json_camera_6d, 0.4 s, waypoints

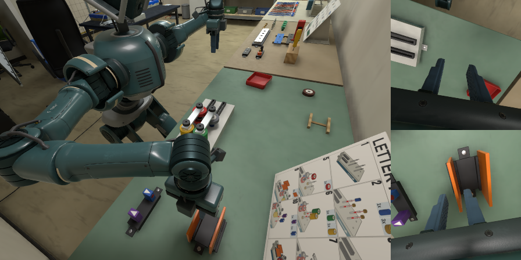R 1 193 425, 4 72 69, 90 28 -34, 27. L 90 -377 805, 5 71 70, 36 -67 65, 37. Base. Camera 542, -5 -71 -70
{"right": {"position": [0.001, 0.193, 0.425], "rotation": [0.439, -0.636, 0.635, 0.898, 0.282, -0.338], "gripper": 0.027}, "left": {"position": [0.090, -0.377, 0.805], "rotation": [-0.932, -0.216, 0.292, 0.359, -0.666, 0.653], "gripper": 0.037}, "base": [0.000, 0.000, 0.000]}

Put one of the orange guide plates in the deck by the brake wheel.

{"right": {"position": [0.003, 0.228, 0.459], "rotation": [0.439, -0.634, 0.637, 0.898, 0.280, -0.340], "gripper": 0.022}, "left": {"position": [0.089, -0.377, 0.805], "rotation": [-0.932, -0.216, 0.292, 0.359, -0.666, 0.653], "gripper": 0.037}, "base": [0.000, 0.000, 0.000]}
